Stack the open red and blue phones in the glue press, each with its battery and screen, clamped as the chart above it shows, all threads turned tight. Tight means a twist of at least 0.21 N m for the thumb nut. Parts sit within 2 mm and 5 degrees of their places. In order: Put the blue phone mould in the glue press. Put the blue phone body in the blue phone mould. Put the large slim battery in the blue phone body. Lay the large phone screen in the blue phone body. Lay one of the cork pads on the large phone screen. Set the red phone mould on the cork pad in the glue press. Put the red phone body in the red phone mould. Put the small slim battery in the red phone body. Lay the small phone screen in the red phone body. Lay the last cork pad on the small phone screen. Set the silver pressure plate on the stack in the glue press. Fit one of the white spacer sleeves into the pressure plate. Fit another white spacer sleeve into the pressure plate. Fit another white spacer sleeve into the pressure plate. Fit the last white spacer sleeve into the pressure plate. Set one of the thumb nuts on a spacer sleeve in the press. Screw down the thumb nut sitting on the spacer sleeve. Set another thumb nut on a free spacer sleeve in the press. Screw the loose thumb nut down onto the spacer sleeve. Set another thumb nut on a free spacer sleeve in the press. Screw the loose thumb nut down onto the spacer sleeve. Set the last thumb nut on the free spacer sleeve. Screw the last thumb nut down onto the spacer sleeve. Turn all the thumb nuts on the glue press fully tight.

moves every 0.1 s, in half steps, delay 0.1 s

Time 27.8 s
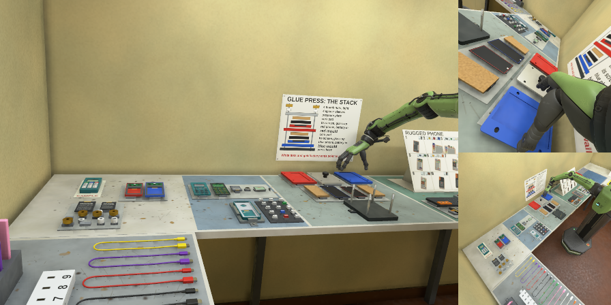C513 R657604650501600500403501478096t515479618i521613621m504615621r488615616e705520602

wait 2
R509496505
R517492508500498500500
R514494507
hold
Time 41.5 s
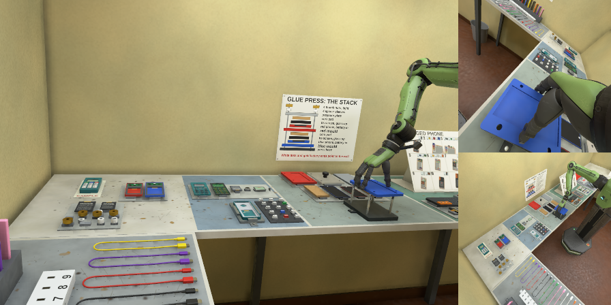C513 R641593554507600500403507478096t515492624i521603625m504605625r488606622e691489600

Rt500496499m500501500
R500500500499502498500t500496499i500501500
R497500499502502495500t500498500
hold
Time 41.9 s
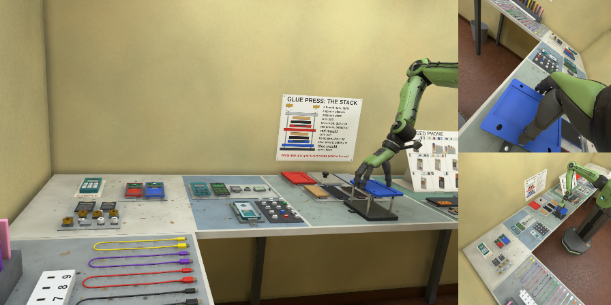C513 R641593554508600500403507478096t515488623i521605625m504606625r488606622e688487600

R497500497501500497500
hold
hold
Rt500497498i500505497m500504498r500504498
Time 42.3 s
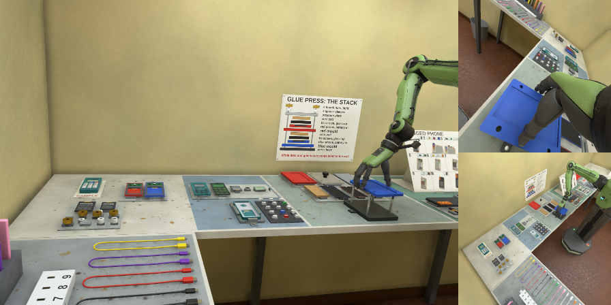C513 R641593554510600501403510478096t515488623i521604625m504606625r488606622e685486599

Rt500488494i500515492m500512493r500509495
Rt502486492i500515491m500513492r500514492
Ri500509494r500509494
Ri500506495r500506496
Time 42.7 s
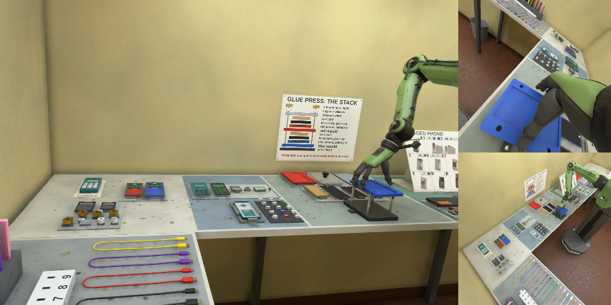C513 R641593554510600501403510478096t516476617i521616619m504617619r487617616e686486599

R500500500t498498498i500503497
Rt498500499
R503500501500500504500
R505502502499498507500
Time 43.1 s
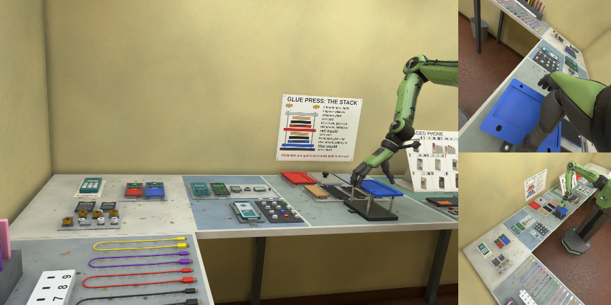C513 R641593554509600501403509478096t515474615i521619616m504619617r487620613e688487600

R509506505499498512500
R511508504498498514500
R509508500498498514500
R505506498499498512500
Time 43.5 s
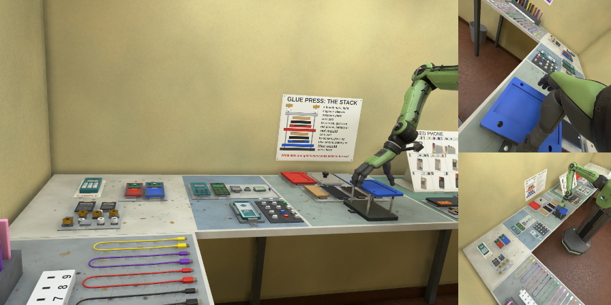C513 R642594554501600499403500477096t515475615i521619615m504620617r487620613e704497602

R503504497500500509500
R500502496499500507500
hold
R502500499
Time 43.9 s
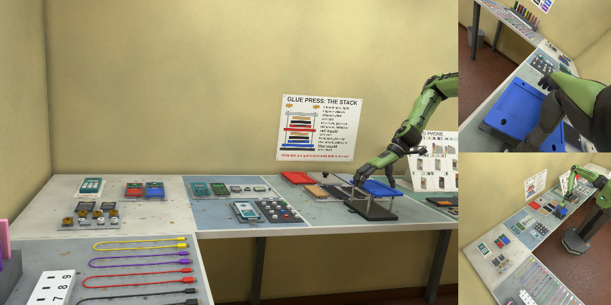C513 R643595554494600498403494477096t515475615i521619615m504620617r487620613e711503601

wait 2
R500500500
R500506500e500506500
R500514500e500514500
R500514500e500514500
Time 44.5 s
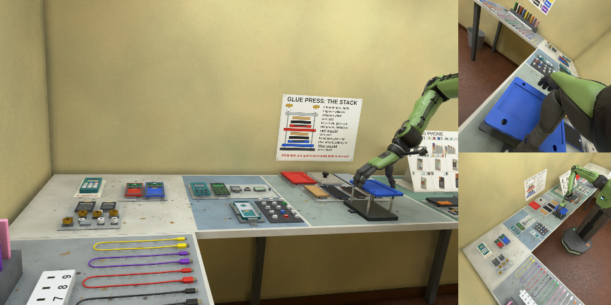C513 R643596554494600498403494476096t515475615i521619615m504620617r487620613e711505601

hold
hold
hold
hold
hold
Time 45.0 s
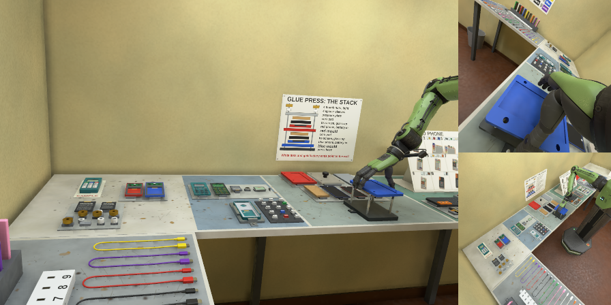C513 R643597554494600498403494476096t515474615i521619615m504620617r487620613e711505601

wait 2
R502500499502500499500t500502501r500495504
R504500498t500507503i500498501m500498501r500496503
R504500498504500498500t500513506i500494503m500496502
R504500500504502498500t501520507i500490504m500493502r500498501
Rt501518506i500491504
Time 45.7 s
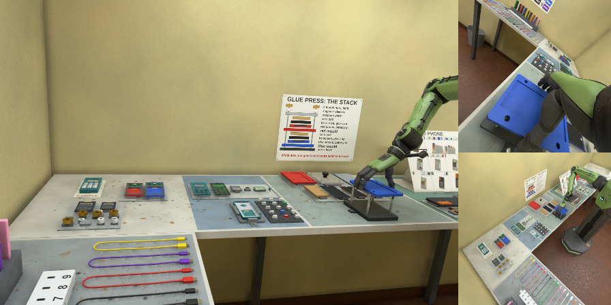C513 R644597554495600500403495476096t515482619i521616617m504617618r487616616e711505601

Rt501515504i500491503m500495501r500498501
Rt500513503r500495502
Ri500489504m500494502
Rt499513503m500494502
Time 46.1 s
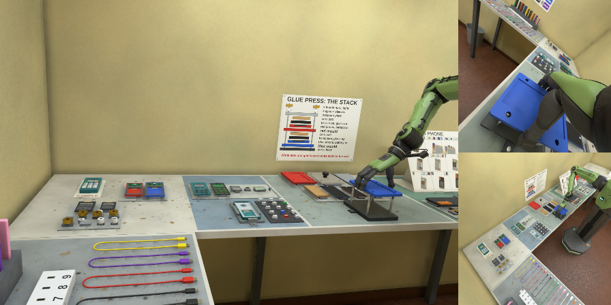C513 R644597554495600501403496477096t516488621i521614618m504614619r487615617e711505601

Rt499514503i500489504m500494502
Rt499516503
hold
hold
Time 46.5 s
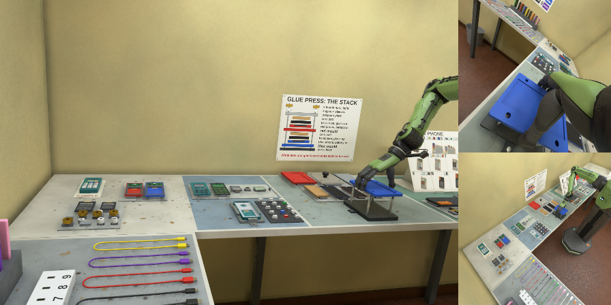C513 R644597554495600501403495477096t515487621i521613618m504613620r487614617e711505601

R500500500
R500496500
R500492500t500517503i499489504m500494502
hold
R502498499
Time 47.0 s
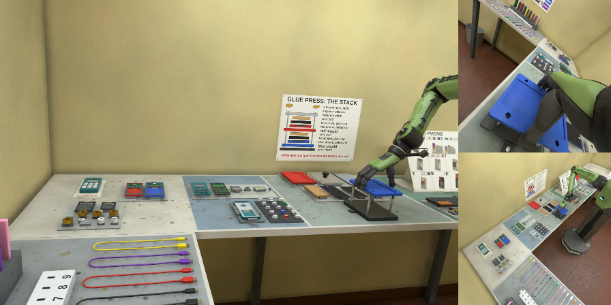C513 R644596554495600501403496477096t515487621i521613619m504613620r487614618e711504601

hold
hold
R493492499500502500500
R488488497
R490490498500502500500
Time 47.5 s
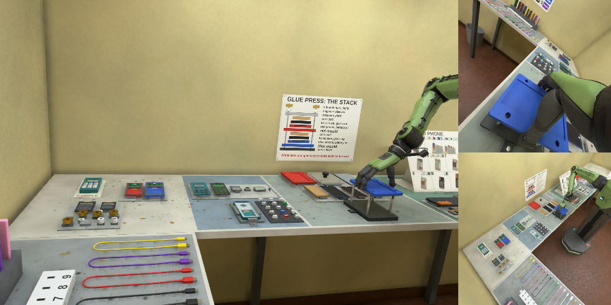C513 R643595554495600501403496478096t515487621i520613619m504613620r487613618e709503602

R497494499
hold
hold
R499500498
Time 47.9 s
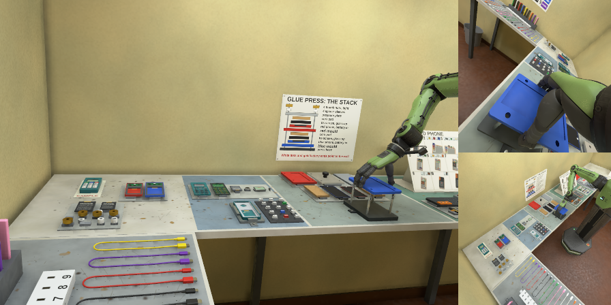C513 R642594554495600501402496479096t515487621i520613619m504613620r487613618e709502602

Rt498517504i500490504
hold
hold
hold
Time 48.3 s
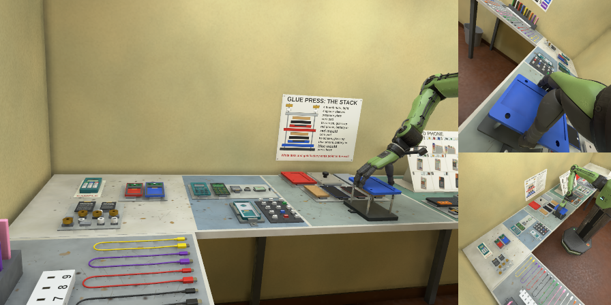C513 R642595554496600501402496479096t514486621i521613620m504613621r487613618e708502602

hold
hold
R500502500t501518503m501495501
R500504500
R500506500
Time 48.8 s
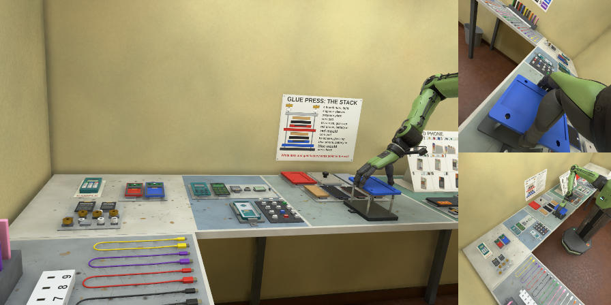C513 R642595554495600501402496479096t515487621i521613619m504613621r487613618e709503602

R499506498
R499506498
R501508497
R502508499
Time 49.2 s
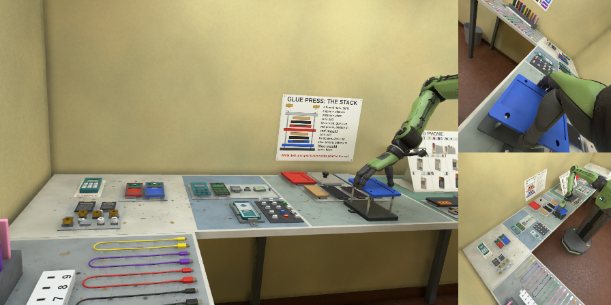C513 R642597554495600501402496479096t515487621i521613619m504613620r487614618e708504602

R500508500e498506501
R499506498e498506501
R499504498e498506501
R499502498e500502500
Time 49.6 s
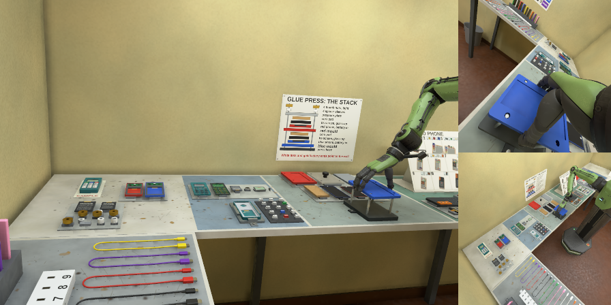C513 R642598554496600501402496479096t515487621i521613619m504613620r487614618e709506602

hold
hold
hold
R500504500
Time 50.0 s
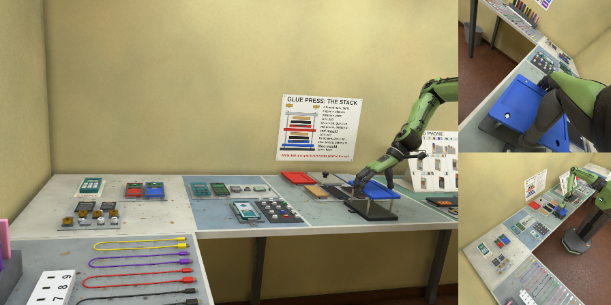C513 R642598554495600501402496479096t515487621i521613619m504613620r487614618e708506602

R500518500e498518501
R500534500e500534500
R499548498e506548499
R499554498e508552499
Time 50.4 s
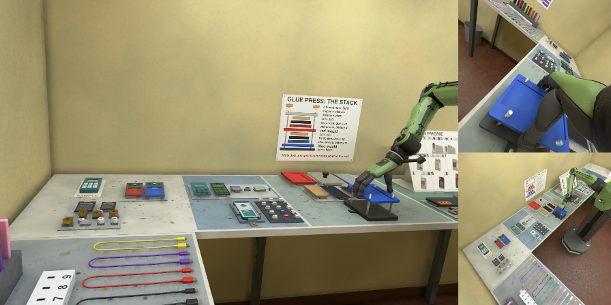C513 R642605554495600500402496478096t515487621i521613619m504613620r487614618e709513602

R499552498t498517503m500495501r501497501e506550499
R498544496e494540501
R498528496e487526501
hold
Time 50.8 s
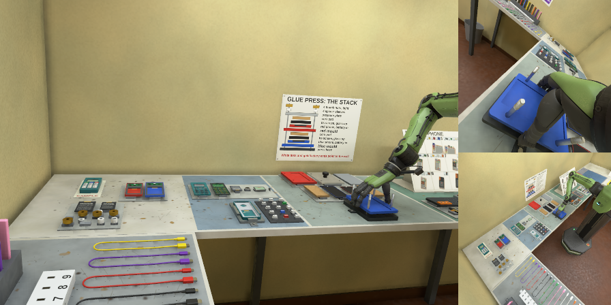C513 R642614554495600500402496479096t515487621i521613619m504613620r488614618e709522602

hold
R500500500
hold
hold
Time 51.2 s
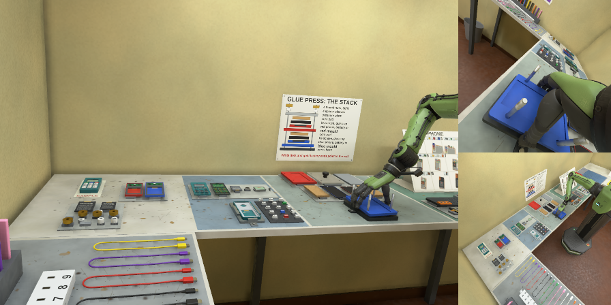C513 R642614554496600501402496479096t514487621i521613619m504613620r488614618e708521602

Rt500510503i500494502m500497501r500498501
Rt500502500i500499500m500499500r500499500
Rt500499499i500501499m500501499r500501499
Rt499498499i500503498m500503498r500503498
Rr500503498
hold
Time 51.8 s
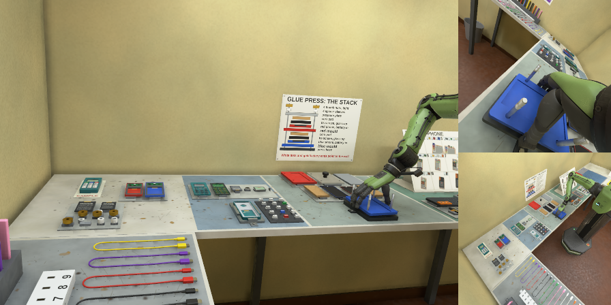C513 R642614554496600501402496479096t514484620i521615618m504615619r488616616e708522602

Rt500497499i500500501r500502499
Rt500495498i500501500m500501500
Rt500494498
Rm500501500
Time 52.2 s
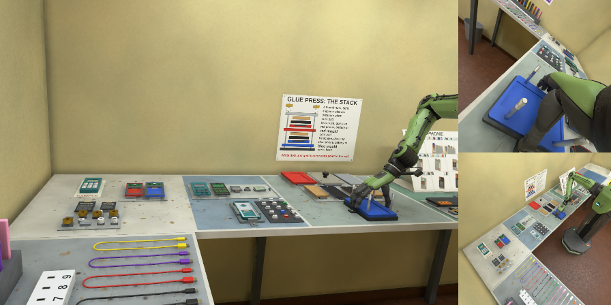C513 R642614554495600501402496479096t513478618i521617618m504617619r488618615e708522602

Rt501497499m500501500
hold
Rt500499500
R500498500t501500500
R500488500e500488500
R500472500e500472500
R500456500e498458501
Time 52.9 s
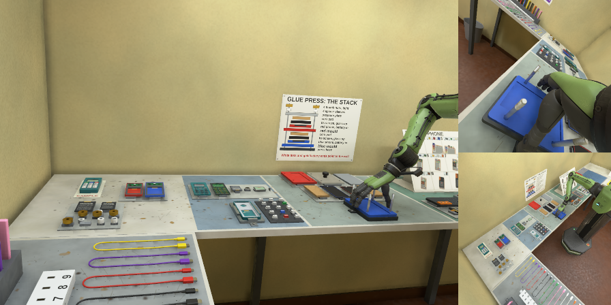C513 R642612554495600501402496479096t515477617i521617617m504618619r488618615e708519602

R502446499e492448501
R502442499e489446500
R501448502e496450500
R502452504e500456500
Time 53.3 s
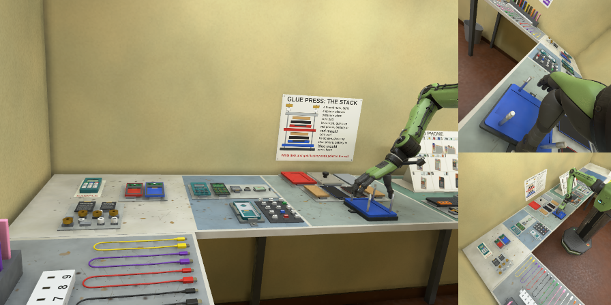C513 R642601553496600502402496479096t515477617i521617617m504618619r488618615e707508602

R504452505e502456499
R503456503e504458500
R503466503e513466499
R503480501498500501500e511482500
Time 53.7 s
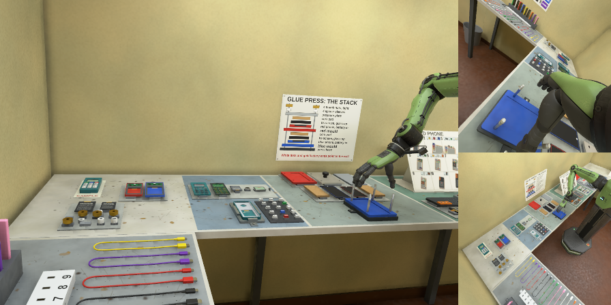C513 R642592553496600501402496479096t515477617i521617617m504618619r488618615e708499602

hold
hold
hold
hold
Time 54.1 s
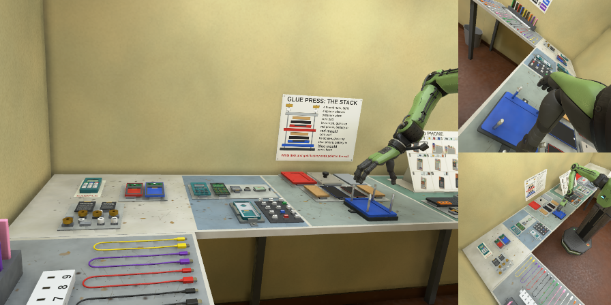C513 R642591554495600500402496479096t515477617i521617617m504618619r488618615e709498602

Rt500500499
R500500500t509505502i501503498m500501500
Rt538528504i502510495m500507499r499504499
Rt559559494i503516490m500522494r498509496
